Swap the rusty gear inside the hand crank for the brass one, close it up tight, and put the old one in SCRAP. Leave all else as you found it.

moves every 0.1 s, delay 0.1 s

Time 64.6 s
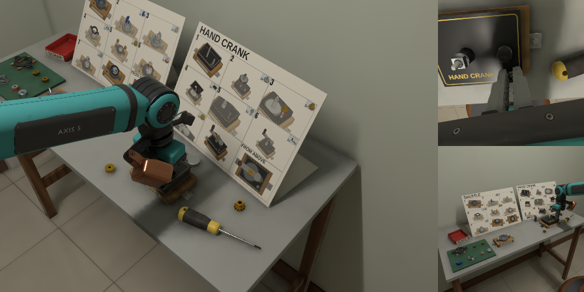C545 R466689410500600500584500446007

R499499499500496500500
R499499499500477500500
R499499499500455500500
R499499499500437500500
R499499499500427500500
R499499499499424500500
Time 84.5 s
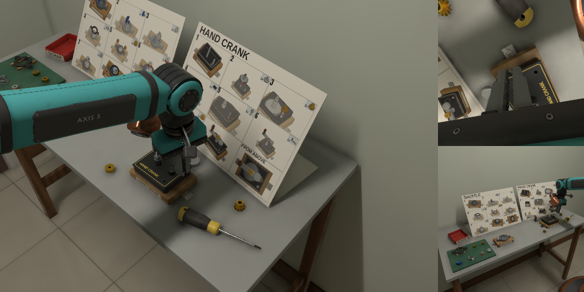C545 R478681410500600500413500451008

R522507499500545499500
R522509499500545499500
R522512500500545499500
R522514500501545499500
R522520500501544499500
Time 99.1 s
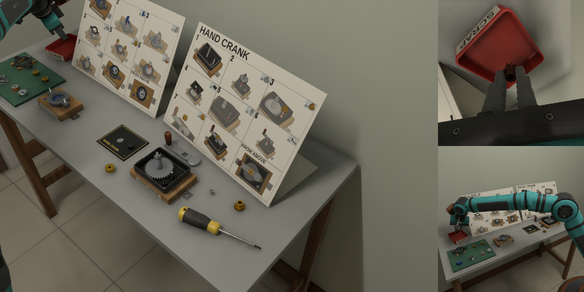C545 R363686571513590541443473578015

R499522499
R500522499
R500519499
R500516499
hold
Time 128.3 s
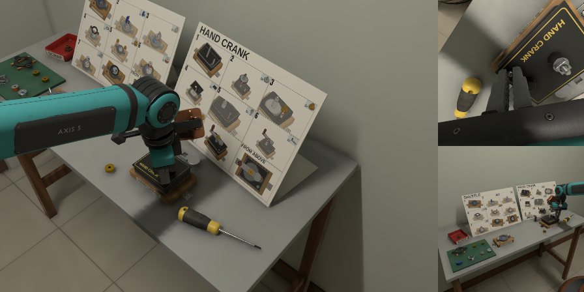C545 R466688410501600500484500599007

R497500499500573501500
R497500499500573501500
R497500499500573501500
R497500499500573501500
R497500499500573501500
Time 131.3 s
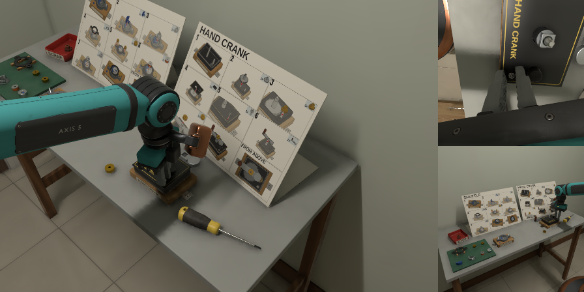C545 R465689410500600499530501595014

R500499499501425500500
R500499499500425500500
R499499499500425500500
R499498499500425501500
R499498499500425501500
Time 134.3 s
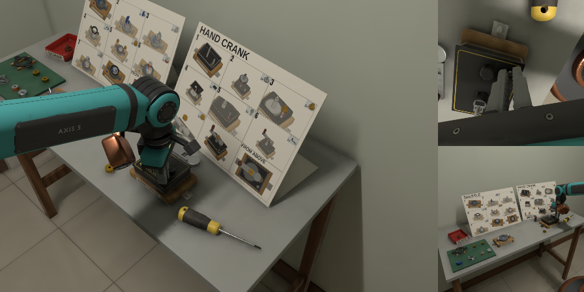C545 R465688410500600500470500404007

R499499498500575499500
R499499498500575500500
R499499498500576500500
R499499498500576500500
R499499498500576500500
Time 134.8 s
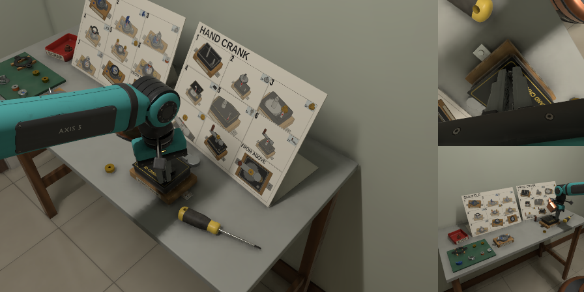C545 R466688410500600500404500473007

R499499497500576500500
R498499497500576500500
R498499497499575500500
R498499498499575500500
R497499498499575500500
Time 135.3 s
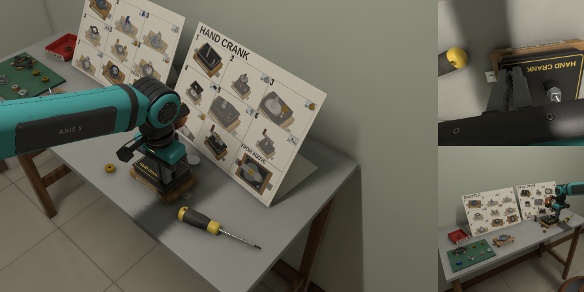C545 R466688410500600500426500567007

R497499498499576500500
R497499498500576500500
R497499498500576500500
R497499498500575501500
R497499499500575501500
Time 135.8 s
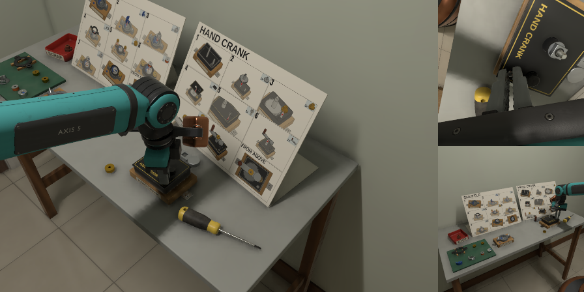C545 R466689410501600500517500599007

R497499499500575501500
R497499499500576501500
R497499500500576501500
R497499500500576501500
R498499500500575501500
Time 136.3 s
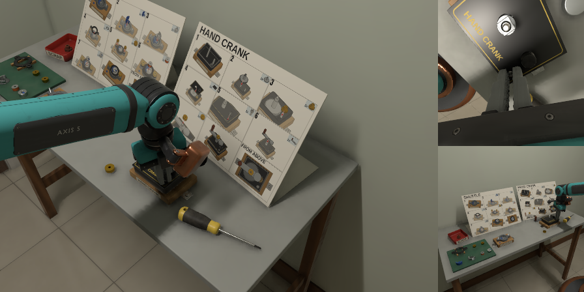C545 R466689410501600500592499539007

R498499500500575501500
R498499500500572501500
R498499500500554501500
hold
hold
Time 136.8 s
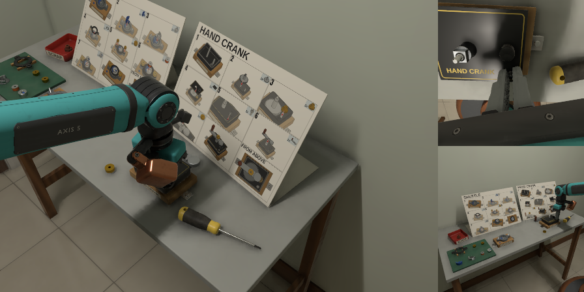C545 R465689410500600500588499452007

hold
hold
hold
R499499500500500500510
R499499500500500500507
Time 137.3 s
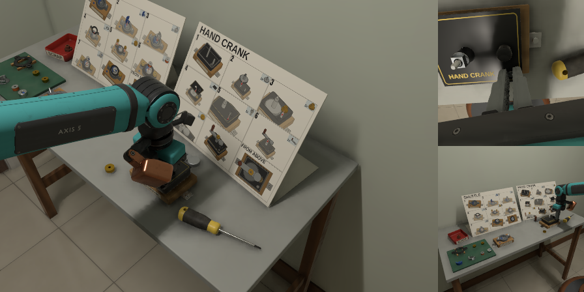C545 R465689410500600499584500446007

hold
hold
R499499499500497500500
R499499499500478500500
R499499499500456500500
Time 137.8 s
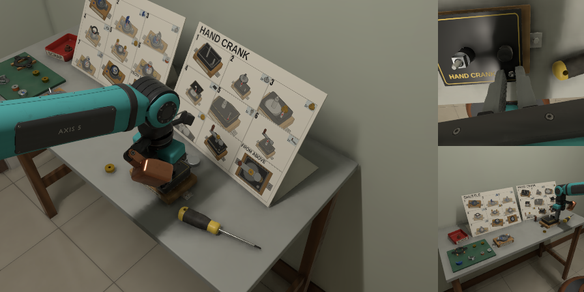C545 R465689410500600499585500447014

R500499500500438500500
R500499500500430500500
R500499500500427500500
R499499499500426500500
R499499499501425500500
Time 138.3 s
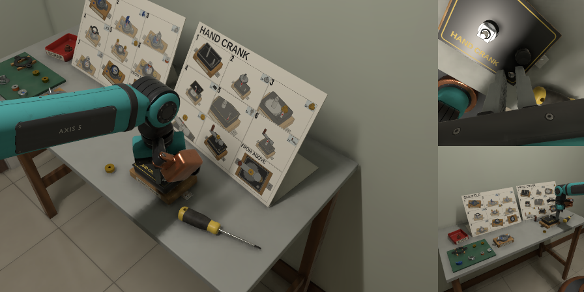C545 R465689410500600499597500526014

R499499499501425500500
R499499499500425500500
R499499499500425500500
R499499499500425500500
R500499499500425501500
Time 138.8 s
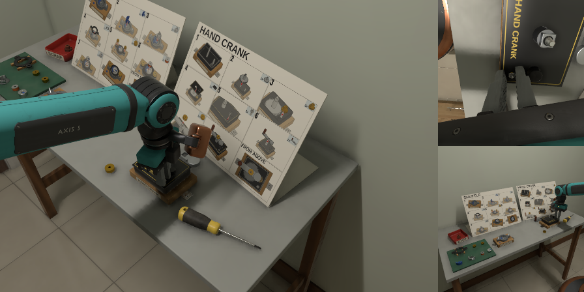C545 R465689410500600499530501595014

R500498499500425501500
R500498500500425501500
R499499500501425500500
R499499499501425500500
R499499499501425500500
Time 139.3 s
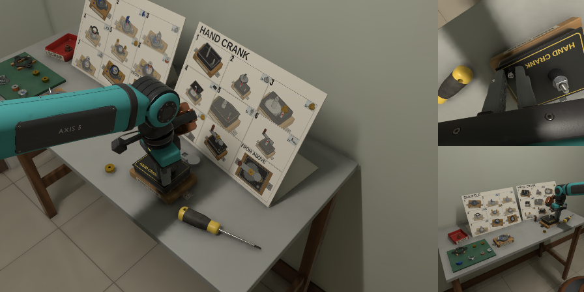C545 R465689410500600499436501577014

R500499499500425501500
R500499499500425501500
R500499500500425501500
R499499499500425500500
R499499499500425500500
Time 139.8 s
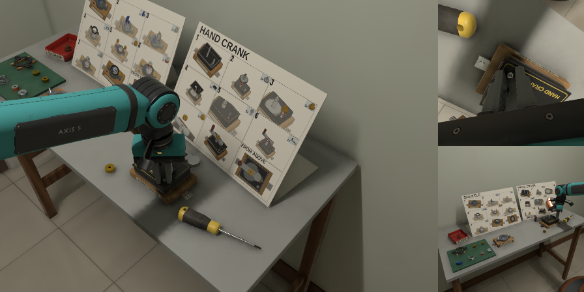C545 R465689410500600500401500487014

R499499499500425500500
R499499500500425500500
R500499500500425501500
R500499500500425500500
R500499499499425500500
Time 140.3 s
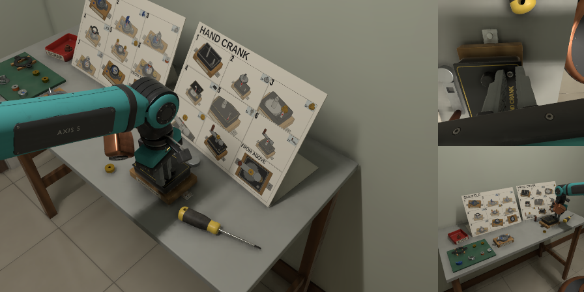C545 R465689410500600500458500409014

R499499499499428500500
R499499499499447500500
R499499499500469500500
hold
R499499499500495500486
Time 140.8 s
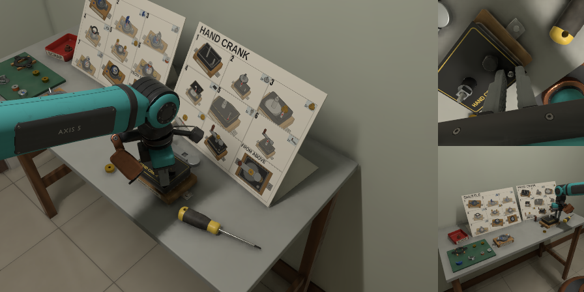C545 R465689410500600500530500405014

hold
hold
hold
R500499499500504500500
R500499499500523500500
R500499499500544500500
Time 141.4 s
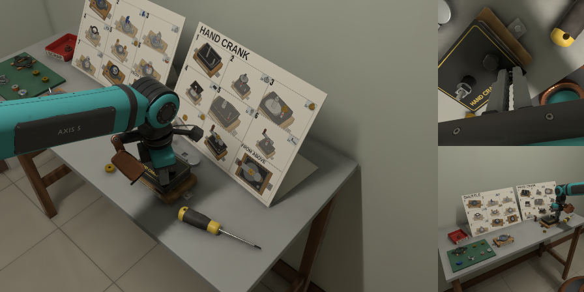C545 R465689410500600500532500405007

R500499499500562500500
R500499499500570500500
R500499499500574499500
R500499499500575499500
R500499498500576499500
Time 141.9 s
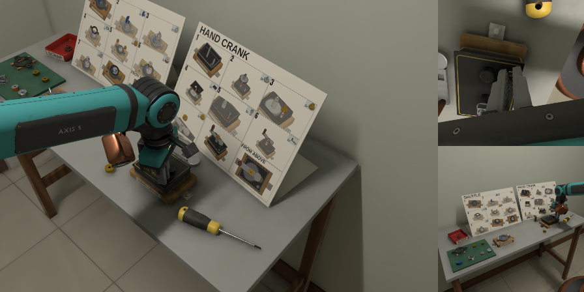C545 R465689410500600500461500408007

R499499498500576500500
R499499498500576500500
R499499498500575500500
R499499497500575500500
R499499497500575500500
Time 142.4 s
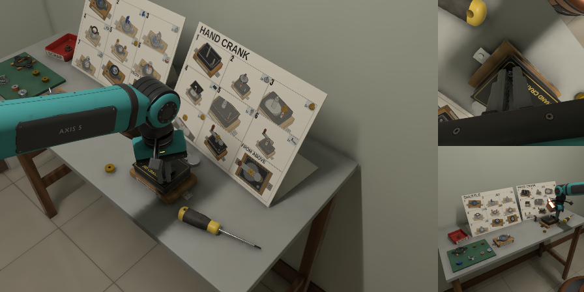C545 R466689410500600500401500483007

R498499497500576500500
R498499497499576500500
R498499497499576500500
R497499498499576500500
R497499498499576500500
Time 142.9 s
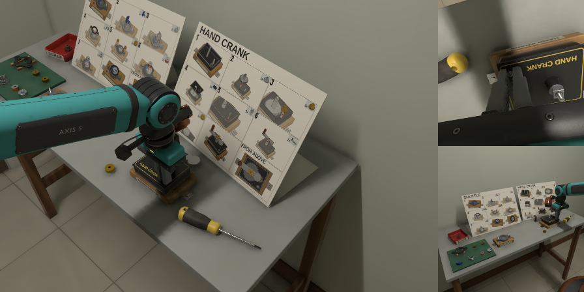C545 R466689410500600500433500574007

R497499498499576500500
R497499498500575500500
R497499498500575501500
R497499499500575501500
R497499499500576501500
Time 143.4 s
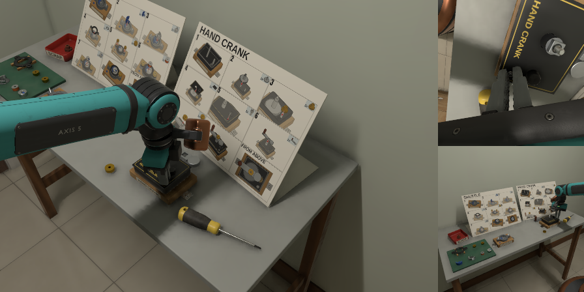C545 R466689410501600500526500597007

R497499499500576501500
R497499500500576501500
R497499500500576501500
R498499500500576501500
R498499500500576501500
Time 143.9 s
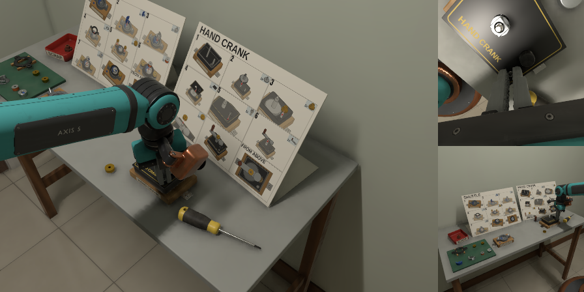C545 R466689410501600500596499530007

R498499500500572501500
R498499500500553500500
R498499500500531500500
hold
hold
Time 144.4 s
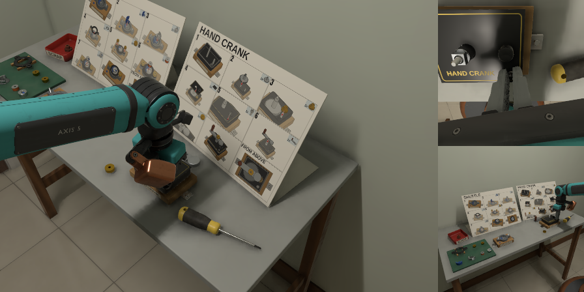C545 R465689410500600500586499450007

hold
hold
R499499500500501501510
R499499500500500501507
hold
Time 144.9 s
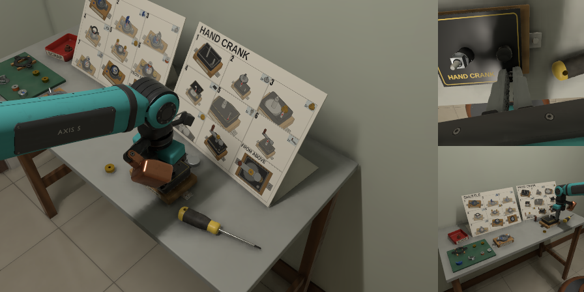C545 R465689410500600499584499446009

R499499500500500500500
R499498499500497500500
R499498499500478500500
R500499499501456500500
R500499500501438500500
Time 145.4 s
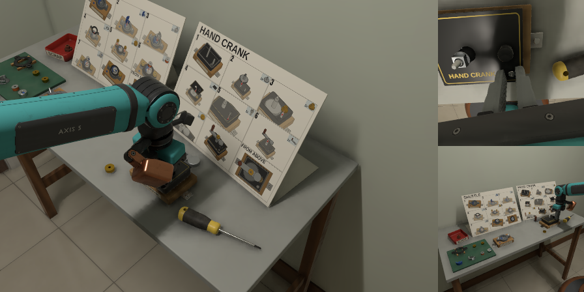C545 R465689410500600499587500450014

R500499500500430500500
R499499499500427500500
R499499499500426500500
R499499499500425500500
R499499499500425500500
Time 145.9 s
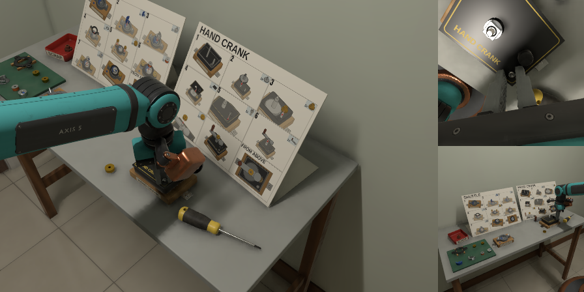C545 R465689410500600499594501535014

R499499499501425500500
R499499499501425500500
R500499499501425500500
R500499500500425500500
R500499500500425500500
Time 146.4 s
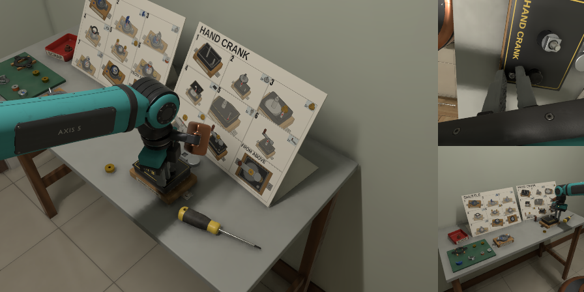C545 R465689410500600500520500598014

R499499500500425500500
R499498499500425501500
R499498499500425501500
R500499499500425501500
R500499499501425501500
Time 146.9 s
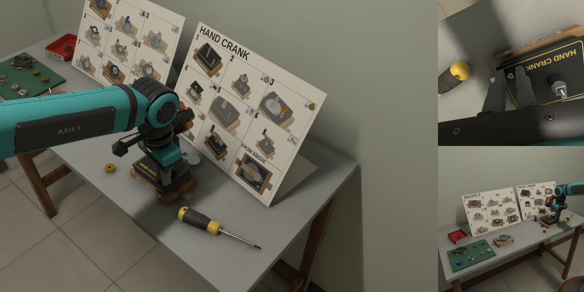C545 R465689410500600499428501570014

R500499499501425501500
R499499499500425500500
R499499499500425500500
R499499500500425500500
R500499500500425501500
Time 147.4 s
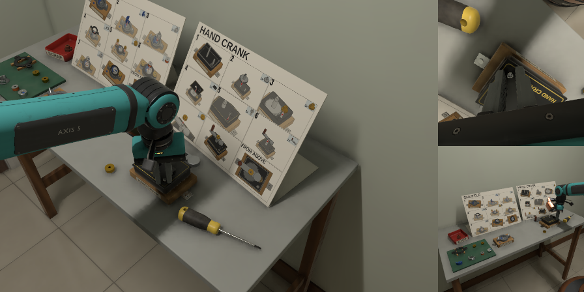C545 R465689410500600500403500477014

R500499500500425501500
R500499499500425500500
R499499499500425500500
R499499499500425500500
R499499499499428500500
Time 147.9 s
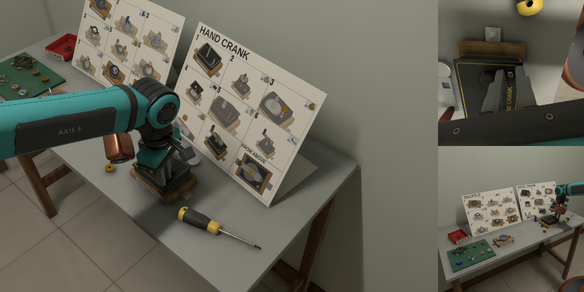C545 R465689410500600500467500406014

R499499500499447500500
R499499500500469500500
hold
R500499499500495500486
hold
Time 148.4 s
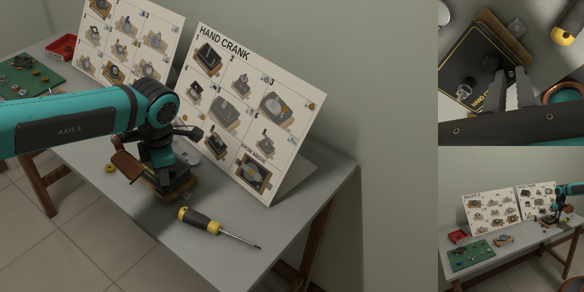C545 R465689410500600500531500405014

hold
hold
R499499499500504500500
R499499500500523500500
R499499500500544499500
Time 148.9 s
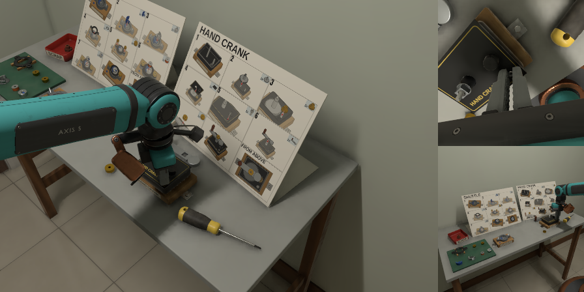C545 R465689410500600500532500405007

R499499499500562499500
R499499499500570500500
R500499499500573500500
R499499499500574500500
R499499498500575500500
